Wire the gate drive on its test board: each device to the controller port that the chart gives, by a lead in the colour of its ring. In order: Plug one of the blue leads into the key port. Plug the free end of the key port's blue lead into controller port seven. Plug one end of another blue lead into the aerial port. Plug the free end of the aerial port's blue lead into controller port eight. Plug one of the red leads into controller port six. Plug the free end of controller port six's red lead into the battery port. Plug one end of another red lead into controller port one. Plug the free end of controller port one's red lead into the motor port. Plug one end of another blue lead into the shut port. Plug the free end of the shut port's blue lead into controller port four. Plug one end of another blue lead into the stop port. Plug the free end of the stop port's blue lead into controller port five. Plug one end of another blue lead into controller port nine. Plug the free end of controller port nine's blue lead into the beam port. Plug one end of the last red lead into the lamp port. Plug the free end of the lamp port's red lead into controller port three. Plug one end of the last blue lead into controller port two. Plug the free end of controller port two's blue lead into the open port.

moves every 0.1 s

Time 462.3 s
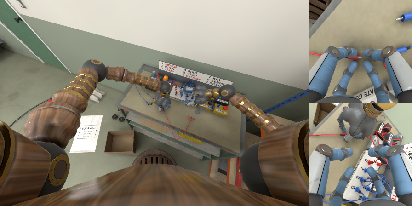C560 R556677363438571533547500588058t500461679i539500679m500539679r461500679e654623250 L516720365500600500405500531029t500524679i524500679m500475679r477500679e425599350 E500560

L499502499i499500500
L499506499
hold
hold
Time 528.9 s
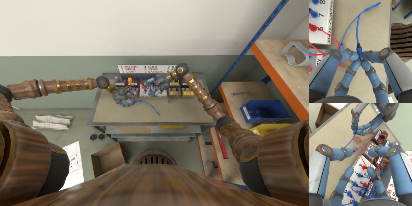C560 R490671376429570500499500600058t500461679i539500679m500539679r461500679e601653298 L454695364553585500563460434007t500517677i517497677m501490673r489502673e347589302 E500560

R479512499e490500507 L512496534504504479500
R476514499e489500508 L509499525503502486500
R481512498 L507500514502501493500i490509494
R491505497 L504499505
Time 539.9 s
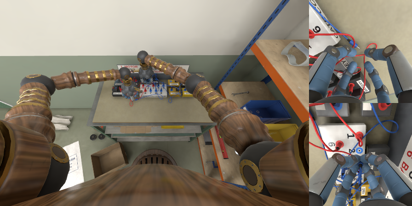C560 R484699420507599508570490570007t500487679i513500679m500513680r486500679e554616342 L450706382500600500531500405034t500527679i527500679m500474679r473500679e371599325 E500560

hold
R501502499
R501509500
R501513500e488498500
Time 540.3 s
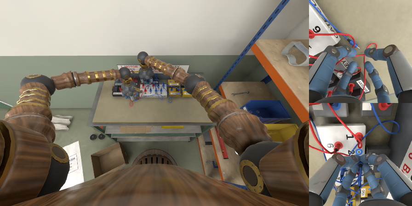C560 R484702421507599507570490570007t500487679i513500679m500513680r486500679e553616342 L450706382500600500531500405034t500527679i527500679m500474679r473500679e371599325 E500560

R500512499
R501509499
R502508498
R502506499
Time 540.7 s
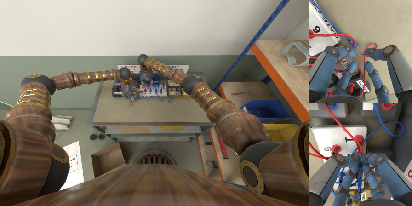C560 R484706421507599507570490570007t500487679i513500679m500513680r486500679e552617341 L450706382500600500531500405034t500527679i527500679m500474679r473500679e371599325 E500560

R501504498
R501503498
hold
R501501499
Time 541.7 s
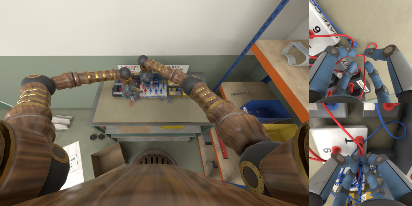C560 R484708421507599507570490570007t500487679i512499679m500513680r486500679e550618341 L450706383500600500531500405034t500527679i527500679m500474679r473500679e371599325 E500560

R501510499
R502511499
R502511499
R502513499
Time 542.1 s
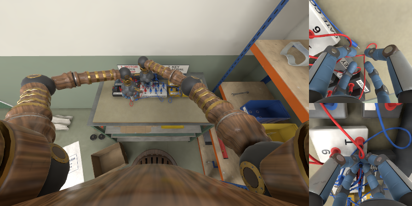C560 R484710422507599508570490570006t500487678i512500679m500513680r486500679e549618342 L450706383500600500531500405034t500527679i527500679m500474679r473500679e371599326 E500560

hold
R502513499
hold
hold
R501507499
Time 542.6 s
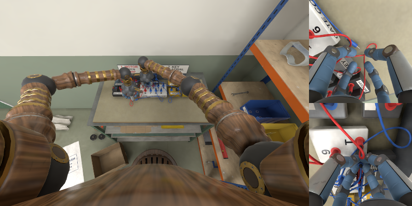C560 R484710422507599508570490570006t500488678i512500679m500513680r486500679e548618342 L450706384500600500531500405034t500527679i527500679m500474679r473500679e371599326 E500560

R501501499
R501499499
R501498499
hold
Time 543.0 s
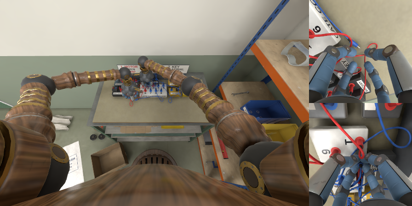C560 R484710421507599507570490570006t500487679i512500679m500513680r486500679e549618341 L450706383500600500531500405034t500527679i527500679m500474679r473500679e371599325 E500560

R501498499
hold
hold
L501505497503484499500t500498500i497500500m500502500r503500500
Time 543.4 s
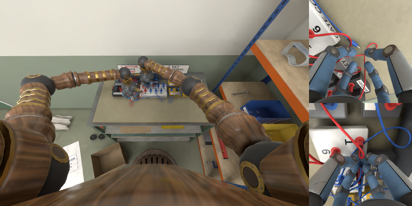C560 R484710421507599507570490570006t500487679i512500679m500513680r486500679e550618341 L450706383500600501534500406034t500527679i527500679m500474679r473500679e371599325 E500560

L501510495507469498500t500499500i497500499m500502499r502500499
L501512494508463497500t500496498i492500496m500507497r507500497e493528479
L501512495509463496500t500497500i497500500m500503500r503500500e496529479
L502512495509463496500t500497499i496500499m500503499r504500499e499532478
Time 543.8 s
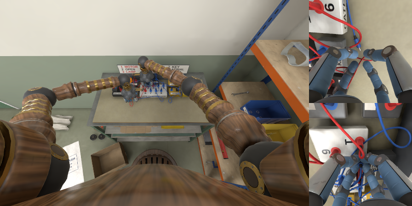C560 R484710421507599507570490570006t500487678i512500679m500513680r486500679e550618341 L450712381502599513578507438025t500523678i521500678m500478678r478500678e368610316 E500560

L503511495508466497500t500495498i493500497m500507497r507500497e502533479
L504508498505479498500t500501501i501500501m500499501r499500501e505522489
L504505502502492500500t500499500i497500499m500502499r502500499
L506507505t500502502i505500503m500496503r496500503
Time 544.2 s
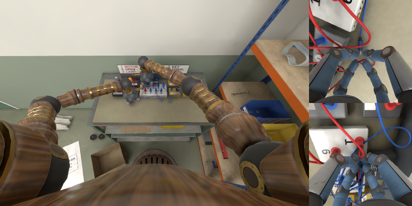C560 R484710421507599507570490570006t500487678i512500679m500513680r486500679e550618341 L452715382500598519592508462022t500522678i519500677m500480677r480500677e369619310 E500560

L508510505t500499500i499500500m500501500r501500500
L506511503t500495498i494500497m500506497r507500497
L503511500t500500501i502500501m500499501r498500501
L501508499t500502501
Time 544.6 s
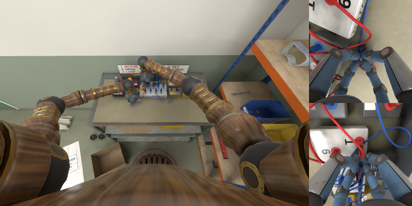C560 R484710421507599507570490570006t500487678i512500679m500513680r486500679e549618341 L453720383500598519592508461019t500520678i517500676m500481677r482500677e372622311 E500560

L500504499i507500504
Li507500503r498500501
Li507500502
Li507499502
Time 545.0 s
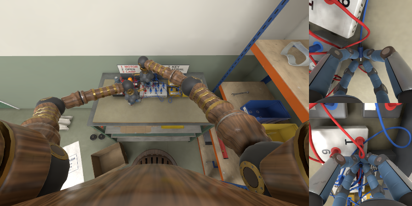C560 R484710421507599507570490570006t500487678i512500679m500513680r486500679e549618341 L453721383500598520592508461024t500522679i519500678m500479678r478500679e372622311 E500560

Li508499502
Li508499503
L502501500499500500500i508499503
L503501498498500500500i509500503
L504501496497500500500i509500504r498500501
L505501495495500500500e507497510
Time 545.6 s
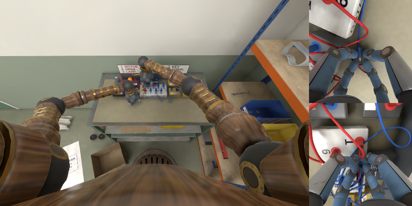C560 R484710421507599508570490570006t500487678i512500679m500513680r486500679e549618341 L454721382500598518592507461024t500522679i522499679m500479679r479500678e372623311 E500560

L506501495493500501500
L507501493492500501500i505501502
L507502491491500500500
L508502490491500500500i501501500r497501501
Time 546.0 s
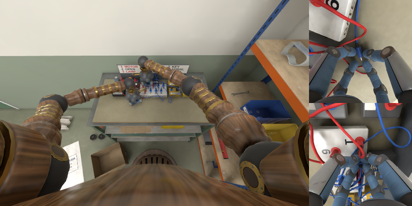C560 R484709421507599507570490570006t500487678i512500679m500513680r486500679e550618341 L456721379500600508592503461024t500522678i528499681m500478679r479499678e375622314 E500560

L508502488491500500500i499501499
L510502486i498502499
L510501485i498503500
L510501484i498503500e505501503
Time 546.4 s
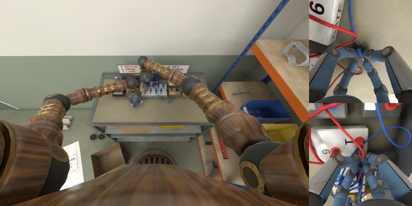C560 R484709421507599507570490570006t500487678i512500679m500513680r486500679e550618341 L459721374500600501592500461024t500522679i525499679m500478679r477500679e377623315 E500560

L511501484
L510501485i498502500
L509501486r499500501
L508501488
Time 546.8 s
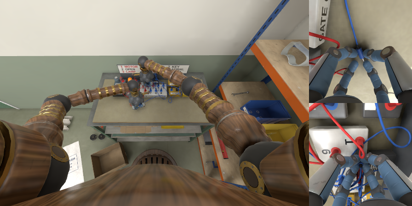C560 R484710421507599507570490570006t500487678i512500679m500513680r486500679e549618341 L463721369500600501592500461025t500523679i523500679m500478679r477500679e377623315 E500560

L507501490
L504501493i499502500r499501501
hold
hold
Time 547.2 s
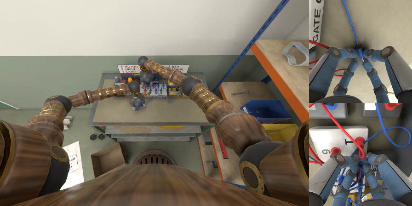C560 R484710421507599508570490570006t500487678i512500679m500513680r486500679e549618341 L464721367500600501592500461025t500523679i522500679m500478679r478500679e378624314 E500560

Rt500532476i455500461m500452458r545500462 Lt500502500i502502500m500496500r495501501
R501500498t500519485i469500475m500466473r531500475 Lt500505500i505502500m500495500r493501500
Rt500494496i500500493m500498492r501500493 L501500498t500505500i506502500r492501500
Rt500478500i523500499m500522498r478500499 L501499498499499501500t500505501r493500501
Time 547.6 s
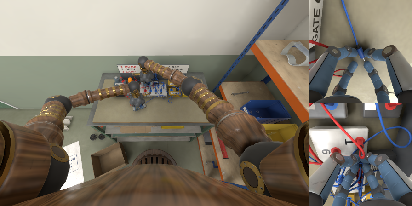C560 R484710421507599508570490570008t500486677i513499678m500513679r486499678e549619341 L464722367500600500592500461032t500526678i525501679m500475678r474501678e378624314 E500560

Rt500474502i528501501m500527500r474501501 L501498497499494501500i504500501
R501495498t500479503i527501503m500528502r472500503 L500498496500488500500r500500501
R501493498t500487501i512500502m500514502r480500502 L499499495500485500500t500499499i499499499m500501499r502500499e500507494
R500485497500499500500t500493501i502500501m500503501r487500501 L499499495500485500500t500494497i492498496m500507497r508500496
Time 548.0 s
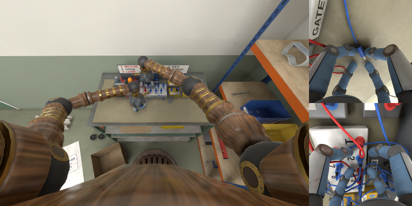C560 R484709421507599508570490570061t500460678i540500678m500541678r458500678e550618341 L464721365500600499597500475035t500528679i528501679m500474678r471500679e378627312 E500560

R499466496499497501500t500500499i497500499m500497499r497500499e508487508 L500499495500486500500t500498500i499499500m500499501r502500500
R500448494497493504500t500516495i480500492m500480492r522500493e519485509 L500499496500486500500t500500501m500498501
R509445487493480512500t500529487i465500481m500465481r541500482e537495503 L501501497i503500502
R520454477490468519500t500499501i504500502m500503502r498500502 L502502498500497501500
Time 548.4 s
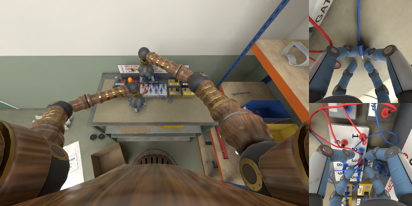C560 R484690418498600504559498581030t500473673i522500671m500523671r473500672e562615343 L464721364501600499600499493033t500526679i526500679m500474679r473500679e378630309 E500560

R530471471491463523500m500516508r488500507 L502502499
R534485468493463525500t500484508
R534493466496464527500 L501502499500501500500
R533494465499466528500t500499501e543523472
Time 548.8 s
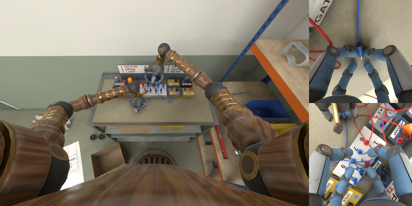C560 R495681404466593485505517598057t500461679i538500679m500538679r462500679e585626334 L463722364500600499600500494032t500526678i526500678m500474679r473500679e377630309 E500560

R535493462501468529500e542521470 Lt500502501
R539492459503469530500e536524465
R534494464504476525500e524523468
R523495474503486516500e514515478 Lt500502501i501501501
